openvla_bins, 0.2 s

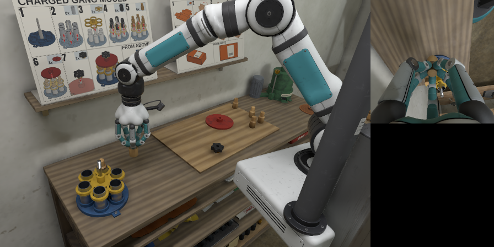R -176 62 931, -7 85 52, -46 44 -78, 16, tips 0 -16 146, 15 -5 145, 10 13 146, -9 13 146, -15 -5 146. Base. Camera 723, 7 -85 -52

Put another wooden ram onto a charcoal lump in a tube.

90 125 106 131 109 115 2 128 128 128 128 128 128 128 128 128 128 128 128 128 128 128 128 128 128
